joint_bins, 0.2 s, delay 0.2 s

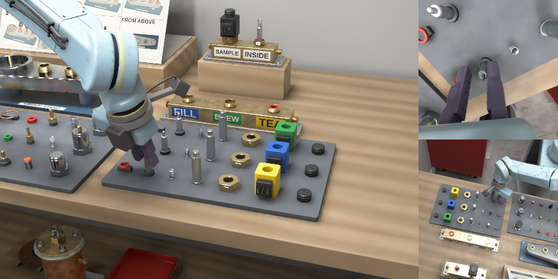R joints -5 69 -74 119 75 79 60, 441 -323 43, 29 -10 -95, -33 -94 0, 21. Torso joints 501. Camera -237 -680 496, 82 31 -49, 34 -94 -3

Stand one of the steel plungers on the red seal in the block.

128 128 128 128 128 128 128 27 128
